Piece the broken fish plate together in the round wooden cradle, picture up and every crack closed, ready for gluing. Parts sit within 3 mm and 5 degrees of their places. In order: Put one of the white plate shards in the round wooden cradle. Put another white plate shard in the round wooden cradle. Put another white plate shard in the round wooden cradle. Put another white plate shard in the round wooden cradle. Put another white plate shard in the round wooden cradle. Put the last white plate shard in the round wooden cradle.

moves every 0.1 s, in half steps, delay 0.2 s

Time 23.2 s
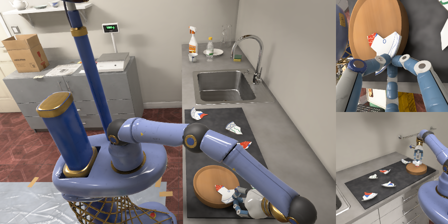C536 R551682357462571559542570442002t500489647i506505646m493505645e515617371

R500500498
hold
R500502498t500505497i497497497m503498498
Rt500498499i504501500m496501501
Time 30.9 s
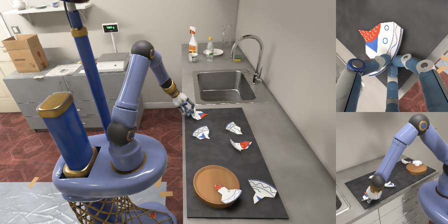C536 R520687506554584497416554509002t500489646i507505645m494505645e470574456

R500482500t500511495i494492496m506492495
R500474498
R498468498
R498466500
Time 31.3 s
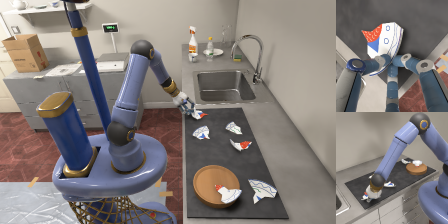C536 R520683506554584497416554509002t500489646i507505645m494504645e469572454

R500472500
R500484500
Rt500512493i495493496m505492496
hold
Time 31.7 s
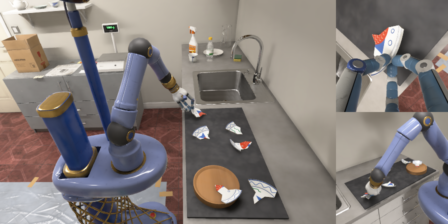C536 R519677505554584497416554509002t500488647i507504645m494504645e468570451

hold
R502488494500504500500
R505474488500510500500
R512460469500522500500i496493496m504492496
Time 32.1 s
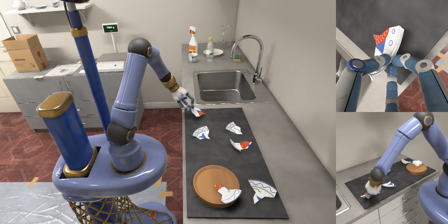C536 R519677505554584496416554509002t500488646i507504645m494504645e468569451

R520452449500538500500
R528450424500556500500
R535456402498570500500
R540470391498578500500i497493497m503492497
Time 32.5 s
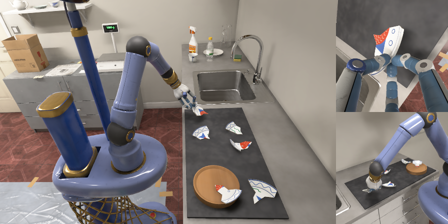C536 R524667494551584482422554532002t500488646i507504644m494503645e467566445

R544484385496582500500
R544494383496584500500e532512500
R544498383496584500500
R544500383496584500500
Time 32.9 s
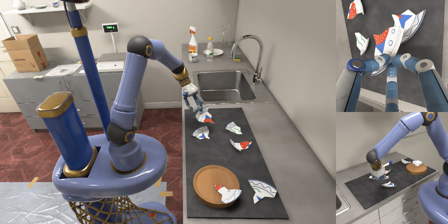C536 R533663469531584456454554570002t500488646i507504645m494503645e472566443

R545500381498582500500
R542500385498578500500
R540498391498574500500
R539498397498572500500
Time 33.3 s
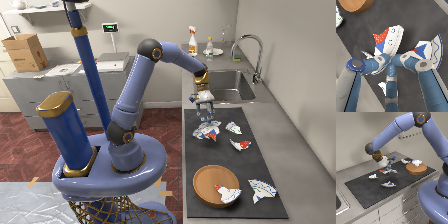C536 R541663443499584445502555584002t500488646i507504645m494503645e483571440

R537498398498568500500
R535500400498566500500
R535500402498564500500t500513493i498493498m502492497
R535500404498562500500
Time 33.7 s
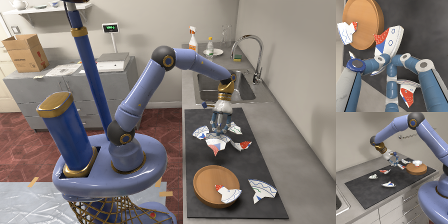C536 R548663424473583451540555573002t500488646i507504645m494503645e496578433

R533500406498562500500
R531500408500562500500
R531500410500558500500
R526502420500552500500
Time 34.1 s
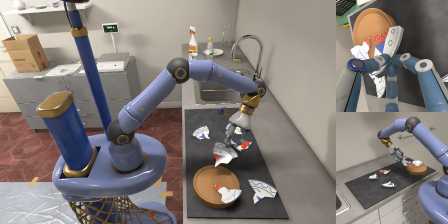C536 R556663401451583472571556542002t500488647i507503645m494503645e510588421

R521506435498542500500
R513516453498530500500
R508526471500520500500
R503528486
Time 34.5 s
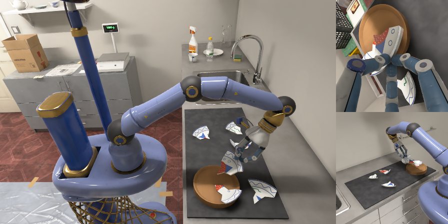C536 R561664387444582489581557516002t500488647i507503645m494503645e518599409

R500524496
R500514500
hold
hold
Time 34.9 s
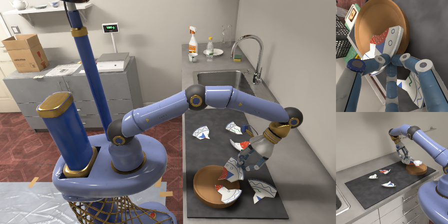C536 R562669385444582492581557513002t500488647i507503645m494503645e519602407

hold
hold
hold
R502510500500502506500
R502520498499502512500
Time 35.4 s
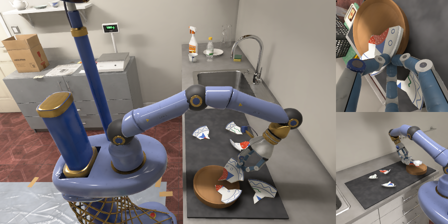C536 R562669385444583492581556513002t500488647i507503645m494503645e519602407

R502526496499502510500
R500526496
R498526496500502500500
R498524494
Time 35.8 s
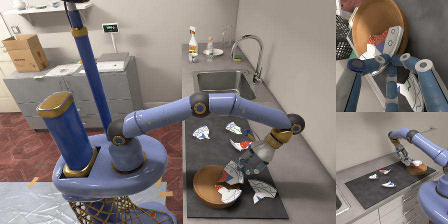C536 R562674385439579492578561512002t500488647i507503645m494503645e522610406

R498522496
R498520498
R500518496
R498514494
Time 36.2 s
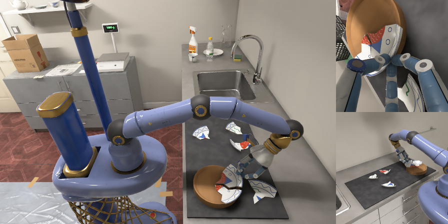C536 R562679384439579493578561511002t500488646i507504645m494503645e523612405

R498510496
R500504496
R500504496
hold
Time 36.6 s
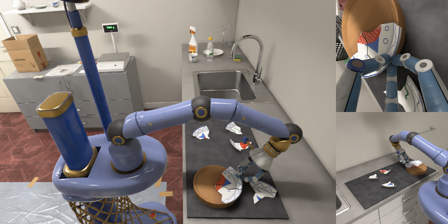C536 R562682383439579493578561511002t500488646i508504645m494503645e523613405

hold
hold
R502502498
Rt500510495i497495498m502495498
R502502498t500504498i499498499m501498499
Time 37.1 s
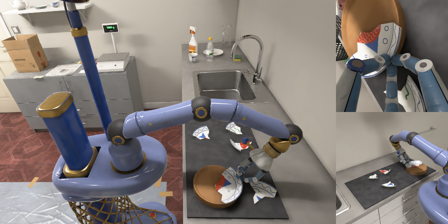C536 R562682383439579493578561511002t500488646i508504645m494503645e523613404

Rt500499500i501500500m499500500
Rt500499500i501501500m499501500
Rt500499500i502501500m498501500
Rt500499500i503501500m497501500
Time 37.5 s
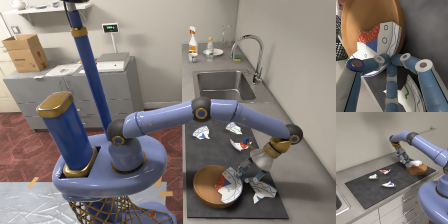C536 R562682383439579493578561511005t500486647i508504646m493504645e523614404

Rt500496499i505503500m494503500
Rt500496499i505503501m494504501
Rt500496499i504503501m495504501
Rt500499500i503502501m497502501
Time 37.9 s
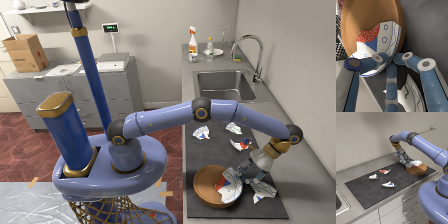C536 R562682382439579493578561511014t500482646i512507646m488506645e523614404

R500498500t500498501i504503501m495503501
R502488500500500496500i504503500
R506478500500500494500t500498500
R508466505503498490500i502501500m498501500
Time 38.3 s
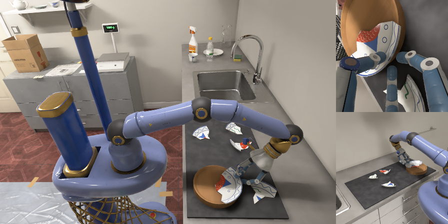C536 R563681382441580493579560511024t500480647i517510647m483510647e523612404

R507460511503494486500
R500460524503484482500e471430536
R491468539503474482500
R478482561503462482500
